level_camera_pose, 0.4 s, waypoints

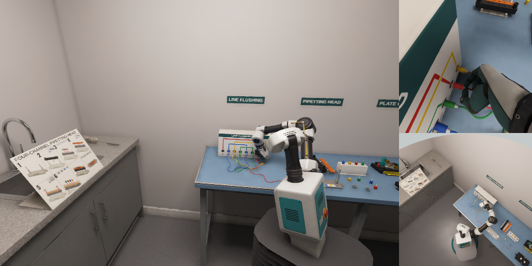R 450 707 1402, -25 82 51, 91 39 -16, 0, tips 17 37 106, 19 53 108, 7 45 63, -10 43 56, -22 42 51. Base. Camera 746, 0 34 94, 100 0 0
R613677600475582551591539484000t500500500i500500500m500500500r500500500l500500500 B500500500

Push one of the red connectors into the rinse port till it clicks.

R612677603475580554591538485001t501505498i501495498m500499501r500500501
